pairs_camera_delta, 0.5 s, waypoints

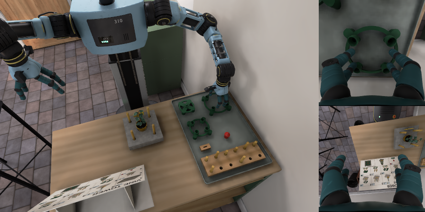R -409 -57 696, 6 58 81, 99 -16 5, 112, tips 19 -66 131, 19 66 131, -19 66 131, -19 -66 131. L 324 -38 1110, 6 58 81, -28 -77 57, 73, tips 18 45 131, 19 -44 131, -19 -45 131, -19 45 131. Base. Camera 951, -6 -58 -81

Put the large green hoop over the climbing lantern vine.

R: thumb thumb_x=+0 thumb_y=+0 thumb_z=+0 index index_x=+0 index_y=+0 index_z=+0 middle middle_x=+0 middle_y=+0 middle_z=+0 ring ring_x=+0 ring_y=+0 ring_z=+0 | L: position x=+2 y=+16 z=+23 rotation rx=-0.1 ry=+0.1 rz=+0.0 grip=+23 thumb thumb_x=+0 thumb_y=+11 thumb_z=+0 index index_x=+0 index_y=-12 index_z=+0 middle middle_x=+0 middle_y=-11 middle_z=+0 ring ring_x=+0 ring_y=+11 ring_z=+0 | base forward=+0 left=+0 turn_left=+0.0
